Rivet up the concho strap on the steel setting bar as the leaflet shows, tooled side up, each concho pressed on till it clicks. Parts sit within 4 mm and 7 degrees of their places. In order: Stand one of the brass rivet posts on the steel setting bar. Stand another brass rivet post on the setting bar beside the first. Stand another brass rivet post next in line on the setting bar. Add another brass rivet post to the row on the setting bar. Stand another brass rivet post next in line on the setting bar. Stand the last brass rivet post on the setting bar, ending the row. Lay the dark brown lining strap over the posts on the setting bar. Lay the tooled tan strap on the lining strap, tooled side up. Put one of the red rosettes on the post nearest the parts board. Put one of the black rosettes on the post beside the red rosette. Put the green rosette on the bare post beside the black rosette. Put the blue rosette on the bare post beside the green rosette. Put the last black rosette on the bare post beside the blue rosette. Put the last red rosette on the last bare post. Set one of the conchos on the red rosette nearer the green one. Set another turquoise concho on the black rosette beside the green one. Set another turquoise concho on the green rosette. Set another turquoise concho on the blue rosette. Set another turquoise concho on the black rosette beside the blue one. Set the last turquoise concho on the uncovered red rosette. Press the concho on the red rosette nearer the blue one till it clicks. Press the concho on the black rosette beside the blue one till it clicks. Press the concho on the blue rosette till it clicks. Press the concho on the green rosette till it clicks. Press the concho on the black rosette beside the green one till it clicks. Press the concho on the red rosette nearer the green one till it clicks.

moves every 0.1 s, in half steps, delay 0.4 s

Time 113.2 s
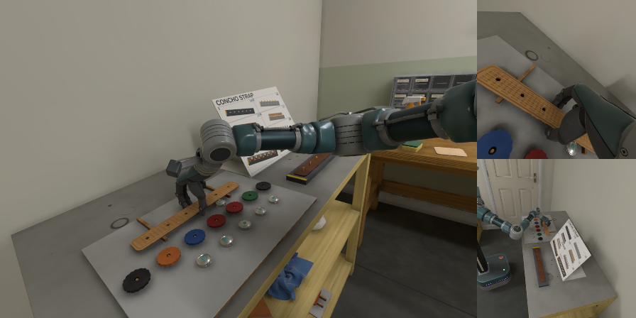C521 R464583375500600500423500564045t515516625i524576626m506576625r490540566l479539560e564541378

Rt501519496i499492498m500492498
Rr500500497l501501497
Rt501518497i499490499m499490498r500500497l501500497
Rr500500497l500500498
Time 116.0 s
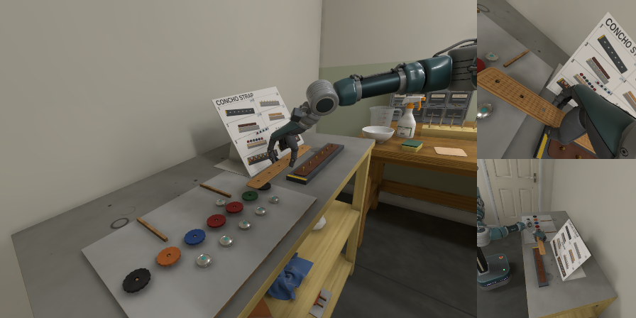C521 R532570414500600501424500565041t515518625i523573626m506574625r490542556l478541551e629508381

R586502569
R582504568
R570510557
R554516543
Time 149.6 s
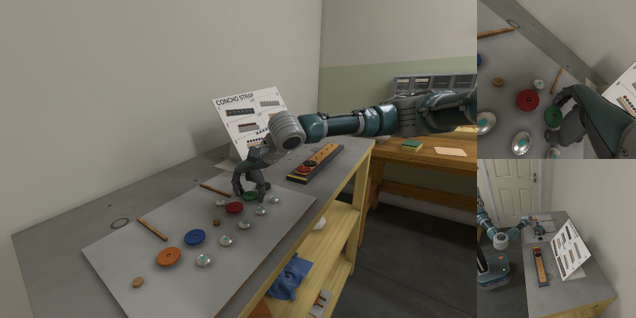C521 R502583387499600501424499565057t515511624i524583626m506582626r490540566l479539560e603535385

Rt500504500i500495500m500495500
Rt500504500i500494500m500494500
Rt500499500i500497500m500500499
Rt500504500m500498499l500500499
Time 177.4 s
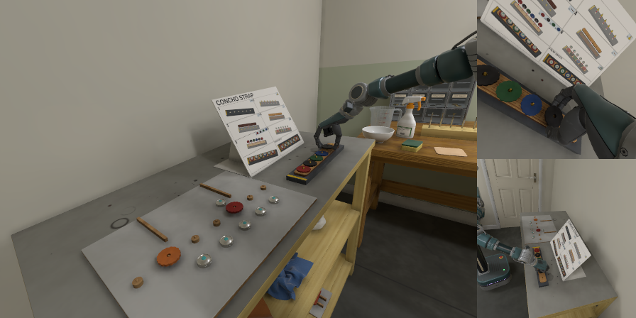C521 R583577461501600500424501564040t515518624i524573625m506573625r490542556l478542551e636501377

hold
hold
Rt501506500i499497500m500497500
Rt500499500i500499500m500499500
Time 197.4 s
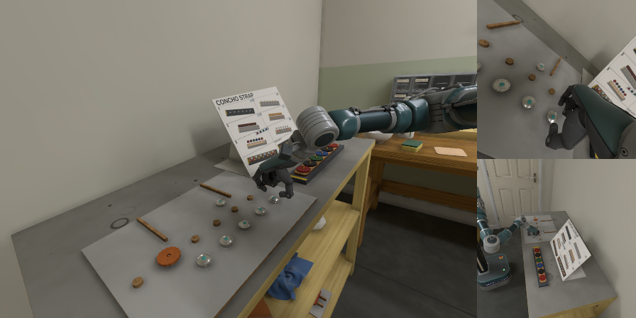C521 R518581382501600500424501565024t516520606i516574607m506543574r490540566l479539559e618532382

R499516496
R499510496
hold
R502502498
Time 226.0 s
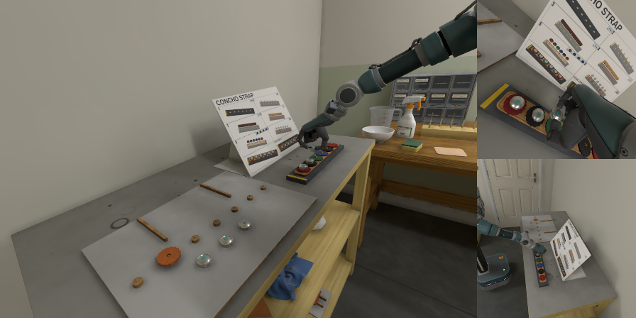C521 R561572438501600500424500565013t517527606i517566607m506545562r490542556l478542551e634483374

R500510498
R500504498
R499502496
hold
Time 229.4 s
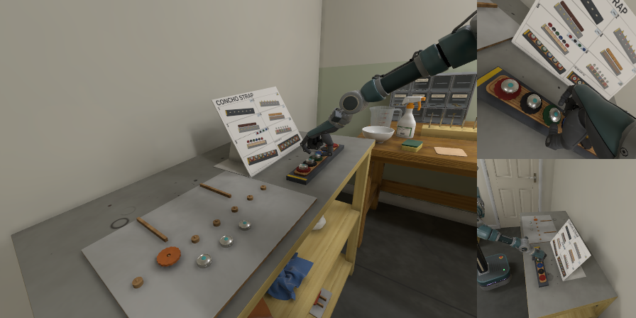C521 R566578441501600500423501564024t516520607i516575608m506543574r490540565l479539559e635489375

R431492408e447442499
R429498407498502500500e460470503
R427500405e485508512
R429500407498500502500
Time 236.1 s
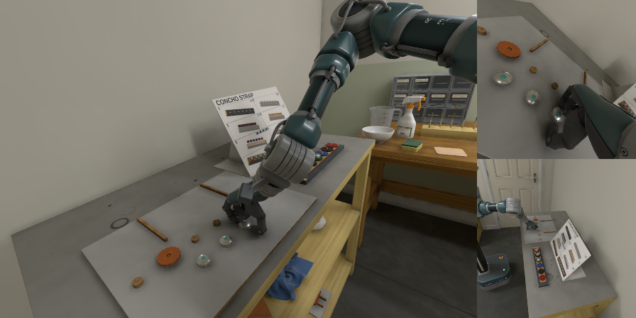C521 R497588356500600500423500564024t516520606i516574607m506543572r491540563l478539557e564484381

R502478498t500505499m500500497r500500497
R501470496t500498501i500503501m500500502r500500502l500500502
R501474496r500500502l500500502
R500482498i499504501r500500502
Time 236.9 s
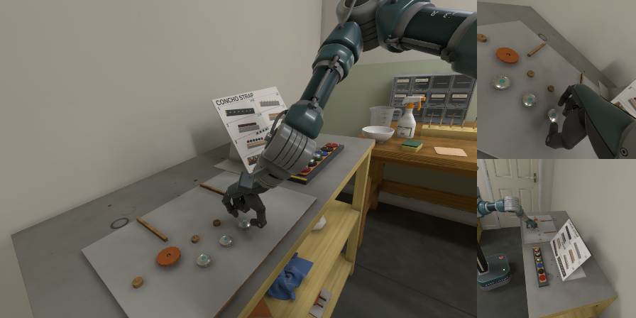C521 R497583356500600500423500564023t516520606i517574607m506543574r490540565l479540559e566480380

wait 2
R502510498
R502522498498500500500
R500526498
R500522498
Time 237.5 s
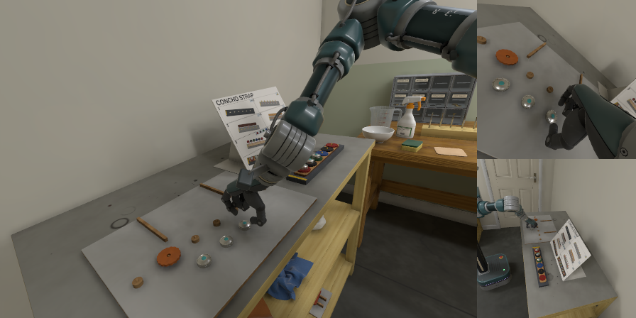C521 R497582356500600500423500564024t516520606i516574607m506543574r490540566l479539560e567479380

R501516496
R502510498
R500506498
hold
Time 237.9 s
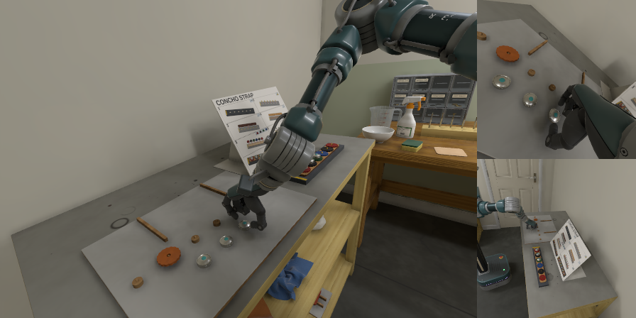C521 R497585356500600499423501564024t516520606i516574607m506543574r490540566l479539560e566482381

hold
R502494498i500501501
R502482498
R502474498
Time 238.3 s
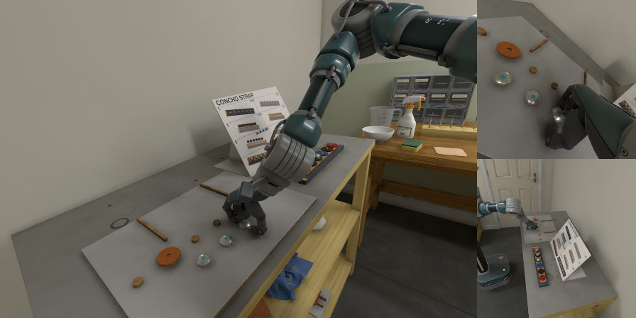C521 R497588356500600499423501564024t516520606i517574607m506543574r490540566l479539560e564484381

R501472496
R501478496
R502486498
R500492498
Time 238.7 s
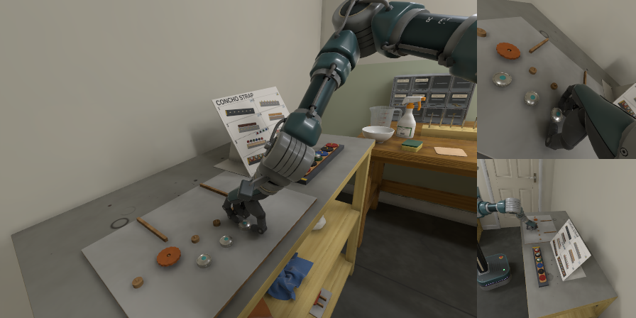C521 R497586356500600499423501564024t516520606i516574608m506543574r490540566l479539560e565483381

R500496498
hold
R502498498
hold
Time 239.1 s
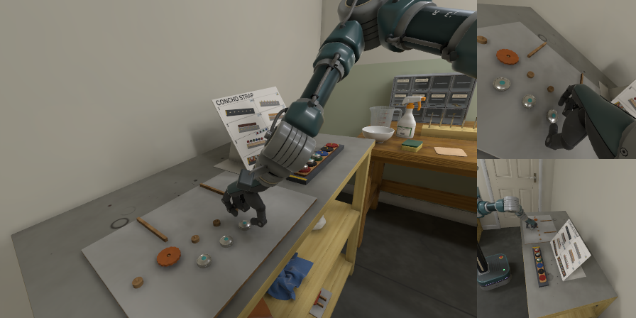C521 R497582356500600499423501564024t516520606i517575608m506543574r490540566l479539560e567480380

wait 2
R500512498
R500522498
R500526498
R500522498502500502500
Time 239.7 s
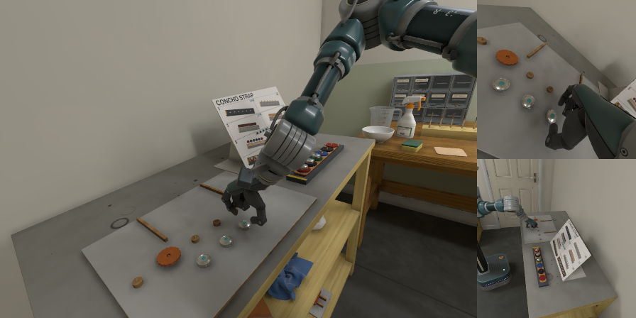C521 R497582356500600499423501564024t516520606i517575608m506543574r490540566l479539560e567480380

R502518498
R502510498
R500504498
hold
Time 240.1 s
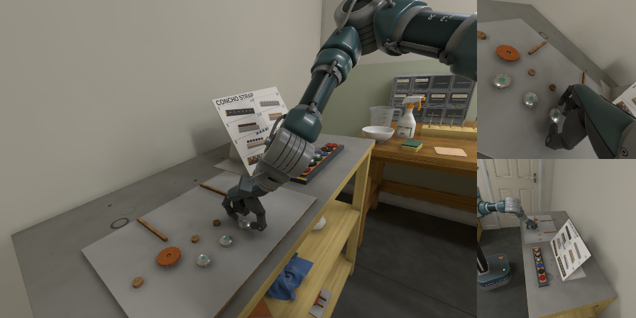C521 R497586356500600499423501564024t516520606i517575608m506543574r490540566l479539560e566482381

hold
R502504498t500504500i500495500
hold
hold
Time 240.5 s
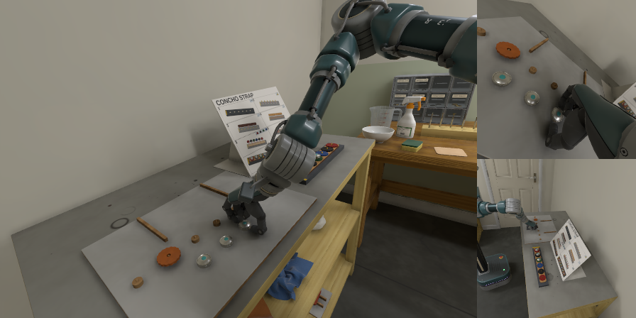C521 R497588356500600500423500564024t516520606i517574607m506543574r490540566l479539560e565484381

Rt501503500i501495500
hold
Rt501504500i501496500
R500502498t501504500i500496500
Rt501505500i500496500
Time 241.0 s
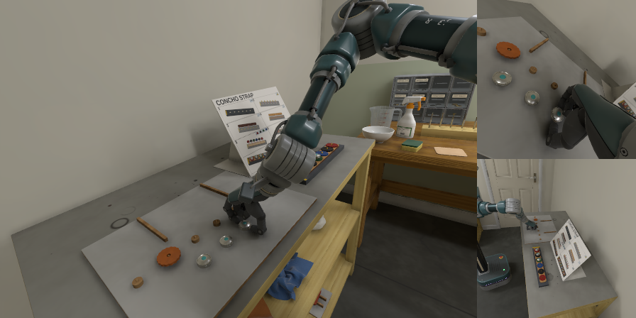C521 R497588356500600500423500564021t516521606i517570607m506543574r490540566l479539560e564484381

Ri500496500
Rt500501500i500499500
Rt500503499i500497499m500500498r500500498l500500498
Rt500505498i501495498m500500497r500500497
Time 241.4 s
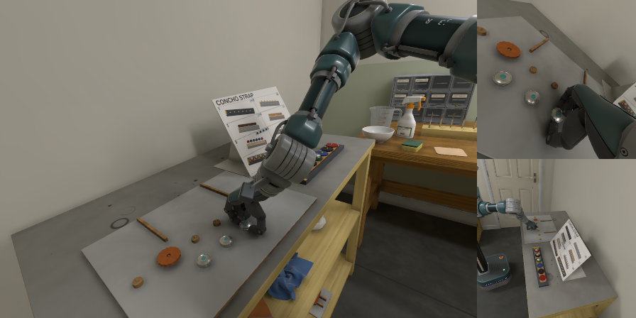C521 R497588356500600500423500564016t517523606i518566607m506543574r490540566l479539560e564484381

Rm500500497l501500497
Rt500506498i501493498m500500497r500500497
Rm500500497r500500497l501501498
Rm500500497r500500497l500500498
hold
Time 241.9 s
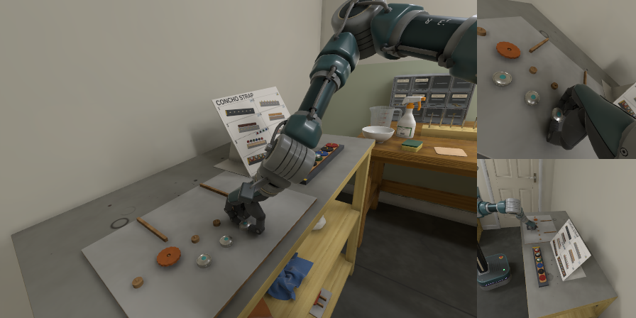C521 R497588356500600500423500564013t517526606i518565607m506543572r490540564l478540558e564484381

Rt500502499i500496499
Rt500499500i500499500m500500501r500500501l500500501
Ri500501500m500500502
Rt500498500i500502500
Rt500497500i500503500
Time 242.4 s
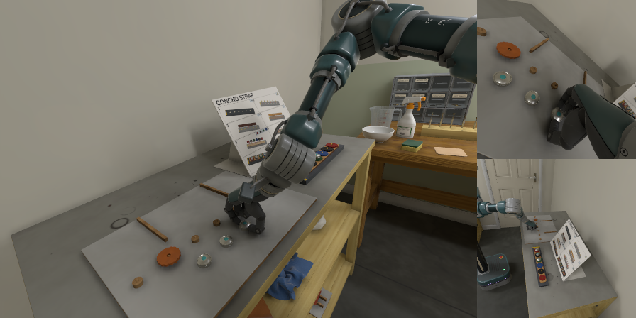C521 R497588356500600500423500564013t517526607i517566608m506543568r491540560l479540555e564484381

Rt499496500i499503500
Rt499492501i499509500m500500502r500500502l500500502
Ri498510501m500500503
Rt500493501i499509501m500500503r500500502l501499502
Rm500500503r500500502l500500502
Rt501498500i500501500r499500503l500500502
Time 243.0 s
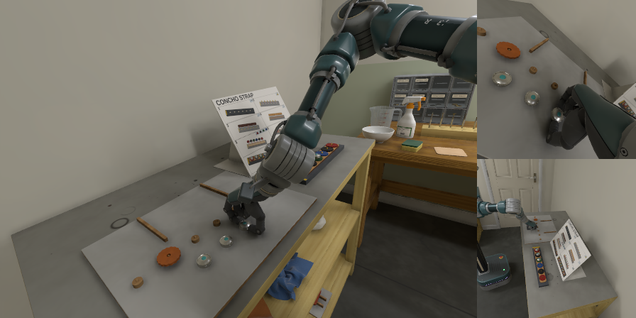C521 R496588356500600500423500564017t517524606i517567607m506543570r491540561l479540556e564484381

Rt500501500i500497500r499500502
R504498497t501504499i501494499m500500497r500501499l501500498
R504488497t501506499i501493499r500500497
R502478498t501506499i501494499m500500497r500500497
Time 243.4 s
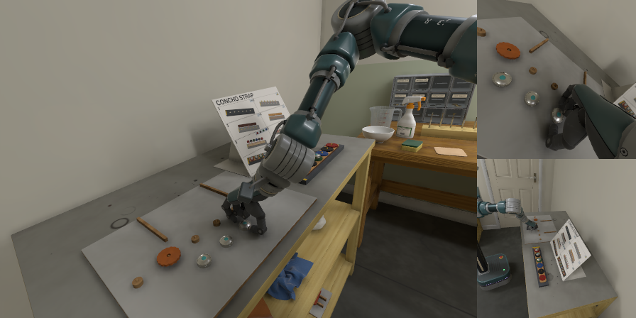C521 R496588356500600500423500564027t516518606i516577607m506543573r491540564l479539558e564484381

R501472496t500498501i500502501m500500503r500500502l500500502
R501476496i499504501r500500502l500500502
R500482498r500500502e505484495
R500490498t500498500r500500501l500500501
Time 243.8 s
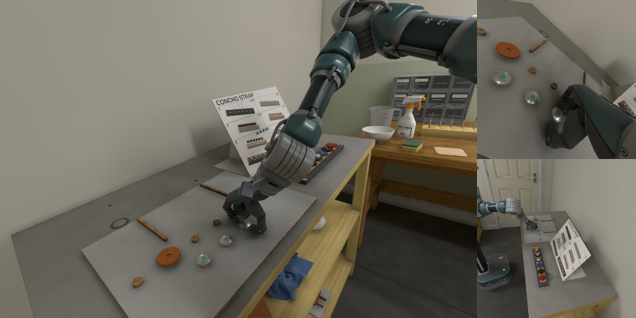C521 R497587356500600500423500564021t516522606i517572607m506543572r490540564l479539558e565484381

R500492498
hold
hold
hold
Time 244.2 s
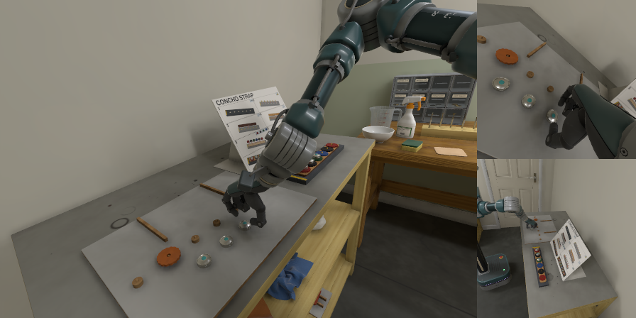C521 R497582356500600500423500564023t516521607i516574607m506543574r490540565l479539559e567480380

hold
R501512496
R501524496
R499528496500500498500
R500522498
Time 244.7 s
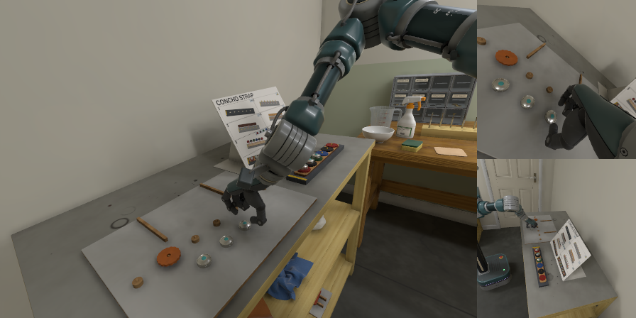C521 R497581356500600500423500564024t517520606i516574607m506543575r490540566l479539560e567479380

R502516498
R502510498
R500506498
hold
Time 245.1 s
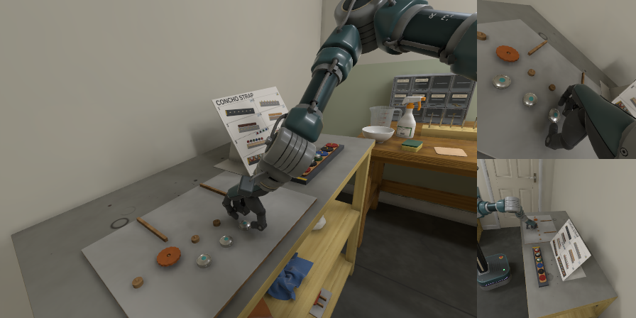C521 R497586356500600500423501564024t517520606i516574607m506543575r490540566l479539560e565482380

hold
R502494498i500501501
R502484498
R502474498
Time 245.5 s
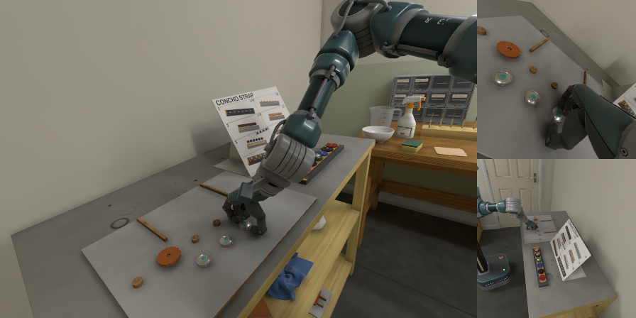C521 R497588356500600500423501564024t517520606i517574607m506543575r490540566l479539560e564483380

R501472496
R501476496
R499484496
R500492498
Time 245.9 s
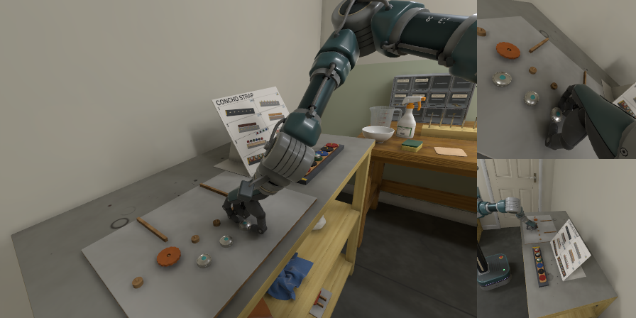C521 R497587356501600499423501564024t517520606i516574608m506543575r490540566l479539560e565482380

hold
R502498498
hold
hold
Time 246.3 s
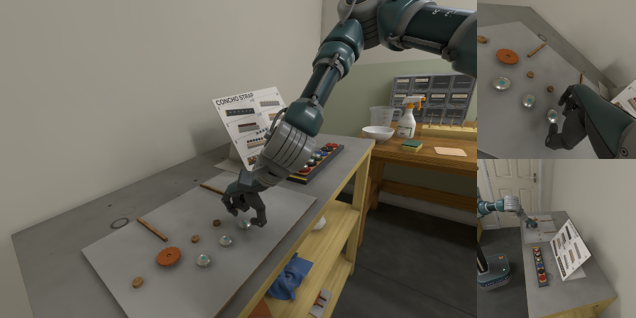C521 R497582356501600500423501564024t517520606i517575608m506543575r490540566l479539560e566479380

hold
R500512498
R500522498500498502500
R500526498
R502522500
R502516498
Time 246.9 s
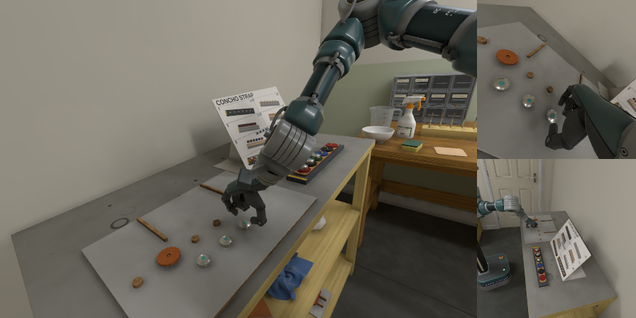C521 R497582356501600499423501564024t517520606i517575608m506543575r490540566l479539560e567479380

R502510498
R499506496
hold
hold
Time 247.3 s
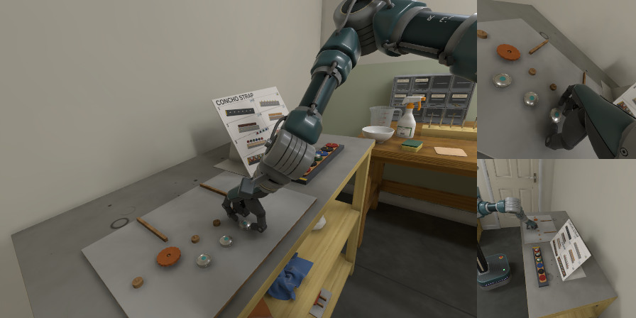C521 R497587356500600499423500563024t517520606i517575608m506543575r490540566l479539560e565483381

Rt500504500i500495500
hold
hold
Ri501496500
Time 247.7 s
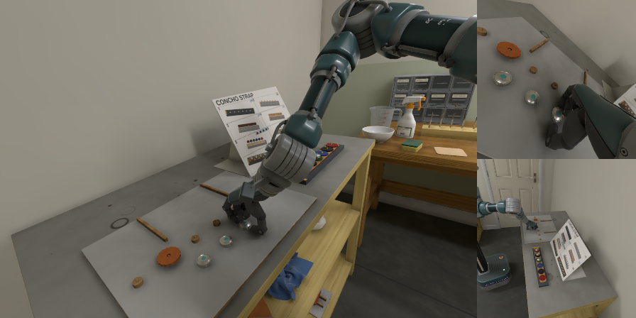C521 R497588356500600500423500563024t516520606i516574607m506543575r490540566l479539560e565484381

Ri501496501
Rt501504500i500496501
Ri500496500
Rt501504500i500495500
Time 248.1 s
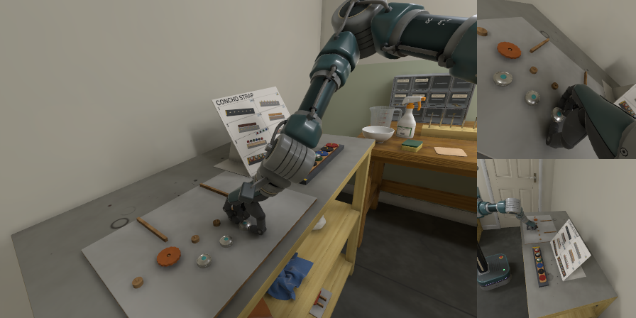C521 R497588356500600499423500563020t516522606i517570607m506543575r490540566l479539560e564484381

Rt500501500
Ri500499500m500500499
Rt500503499i500497499m500500497r500501498l500500498
Rt501506498i501495498r500500497l501500497
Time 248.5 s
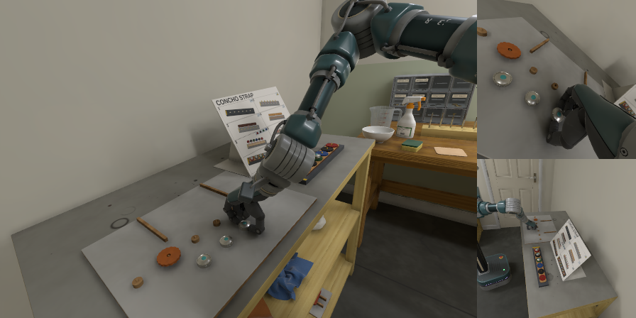C521 R496588356500600500423500563015t517525606i517566607m506543575r490540566l479539560e564484381

Rt501505498m500500497r500500497
Rt501506498i501493498m500500497r500500497l501501497
Rm500500497r500500497
Rm500500497r500500497l500500498
Rm500500497r500500497l500500498
Rt500503499i500496499m500500499r500500499l500500499
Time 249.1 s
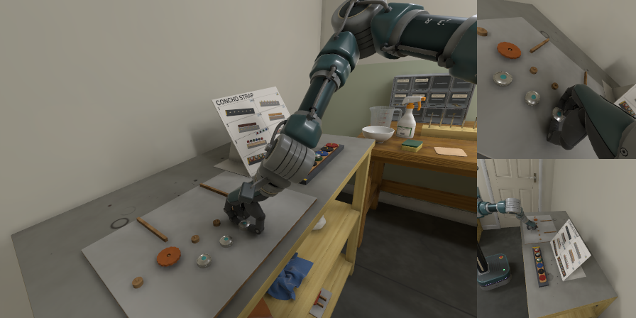C521 R496588356500600500423500563013t517526606i518566607m506543571r490540563l479539557e564484381

Rt500499500i500499500m500500502r500500502l500500501
Ri500501500r500500502
Rt500498500i500502500
Rt500497500i500503500
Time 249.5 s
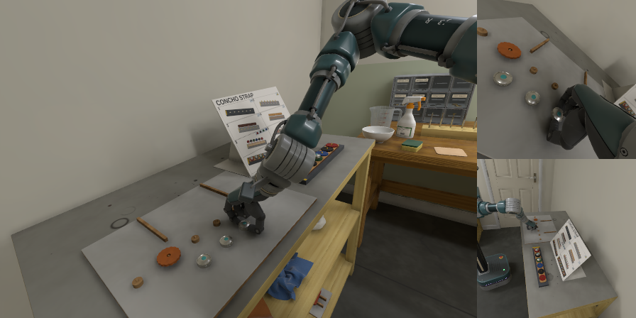C521 R496588356500600500423500563013t517527606i517566607m506544567r490540559l479540554e564484381

Rt499496500i499504500
Rt499493501i499508501m500500502r500500502l500500502
Rt499493501i499508501m500500503l501499502
Rt500493501i499508501m500500504r500500503l501499503
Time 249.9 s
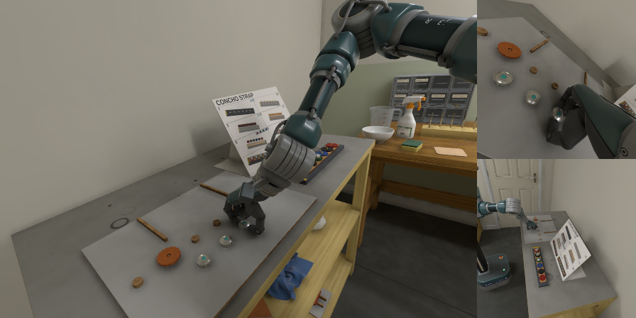C521 R496588356500600499423500563015t517525606i518567607m506544569r490540561l479540555e564484381

Rt500495501l500500502
Rt500498501i499502501m500500502r500500503l500500502
Rt500501500i500497500r500500501
R504498497t501504499i501494499m500500498r500501498l500500499
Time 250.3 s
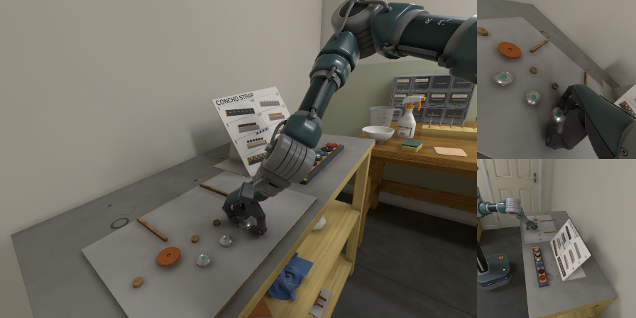C521 R496588356500600499423500563024t516520606i517574607m506543572r490540563l479539557e564484381

R504488497t501506499i501492499m500500497r500500497l501500497
R502478498i501494499m500500497r500500497
R502472498t500497501i500503501m500500502r500500502l500500502
R502474498i499505501r499500502l500500502
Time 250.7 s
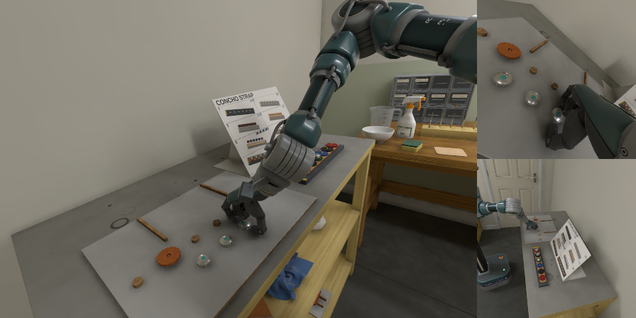C521 R496588356500600499423500563025t516519606i516576607m506543574r491540566l479539559e564484381

R501482496
R499490496r500500501l500500501
R500494498
Rr500500501
